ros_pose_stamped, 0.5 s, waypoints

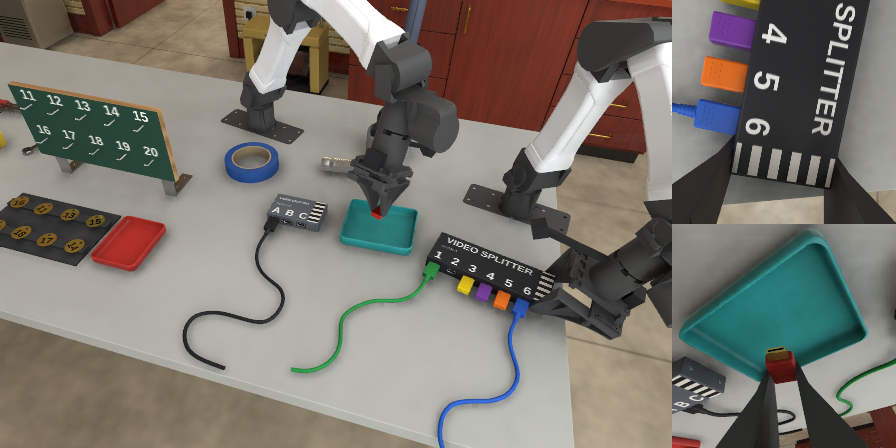R 253 87 857, 42 -6 -91, 16 99 1, 19. L 264 380 814, -1 -35 -94, -100 4 0, 70. Camera 853 299 1419, -65 -32 -69, -47 88 2
right_pose: {position: {x: 0.2530, y: 0.0871, z: 0.8575}, orientation: {x: 0.078, y: 0.973, z: -0.013, w: 0.217}}
right_gripper: {position: 0.0188}
left_pose: {position: {x: 0.2637, y: 0.3802, z: 0.8138}, orientation: {x: 0.681, y: -0.710, z: 0.122, w: 0.127}}
left_gripper: {position: 0.0699}

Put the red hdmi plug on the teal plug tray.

right_pose: {position: {x: 0.2529, y: 0.0865, z: 0.8453}, orientation: {x: 0.078, y: 0.973, z: -0.013, w: 0.217}}
right_gripper: {position: 0.0088}
left_pose: {position: {x: 0.2638, y: 0.3812, z: 0.8169}, orientation: {x: 0.681, y: -0.710, z: 0.122, w: 0.127}}
left_gripper: {position: 0.0750}
